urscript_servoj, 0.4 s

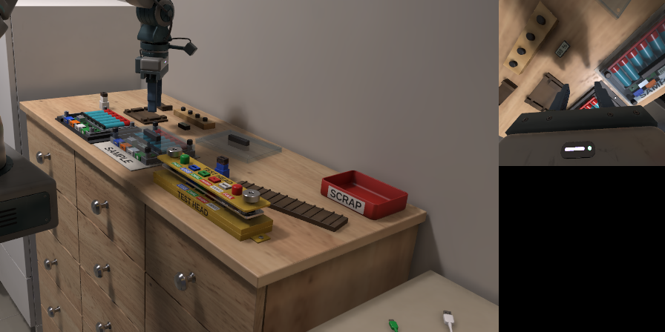R joints -33 40 -16 95 14 47 55, 569 197 968, 0 0 -100, -70 -71 0, 48. Torso joints 585. Base. Camera -175 -922 1336, 65 67 -36, 74 -67 7
servoj([-0.5723, 0.6985, -0.2843, 1.6574, 0.2435, 0.8239, 0.9663])
rq_move(144)
set_torso([0.585])
set_base([0.000, 0.000, 0.0000])

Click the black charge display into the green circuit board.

servoj([-0.3859, 0.8092, -0.1309, 1.4490, 0.1231, 0.8868, 0.4178])
